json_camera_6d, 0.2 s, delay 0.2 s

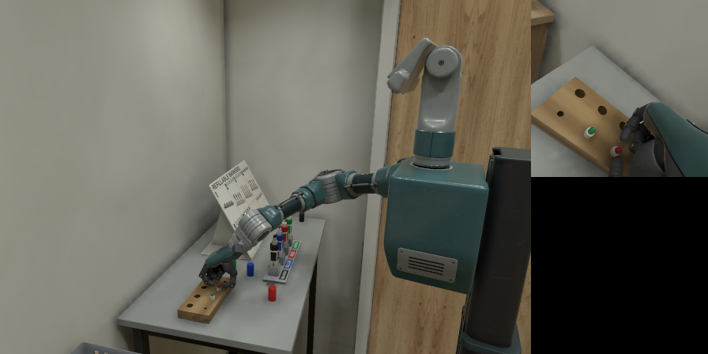R -135 320 1060, -1 97 26, -97 -7 23, 13, tips 17 27 106, 17 66 108, 7 44 74, -10 40 66, -21 39 59. Base. Camera 617, 1 -97 -26
{"arm": {"position": [-0.135, 0.320, 1.060], "rotation": [-0.237, 0.247, -0.940, -0.971, -0.066, 0.228], "gripper": 0.013, "thumb": [0.017, 0.027, 0.106], "index": [0.017, 0.066, 0.108], "middle": [0.007, 0.044, 0.074], "ring": [-0.010, 0.040, 0.066], "little": [-0.021, 0.039, 0.059]}, "base": [0.000, 0.000, 0.000]}

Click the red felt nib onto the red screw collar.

{"arm": {"position": [-0.135, 0.320, 1.060], "rotation": [-0.237, 0.248, -0.939, -0.971, -0.065, 0.228], "gripper": 0.004, "thumb": [0.018, 0.032, 0.106], "index": [0.018, 0.058, 0.108], "middle": [0.007, 0.044, 0.074], "ring": [-0.010, 0.040, 0.066], "little": [-0.021, 0.039, 0.059]}, "base": [0.000, 0.000, 0.000]}
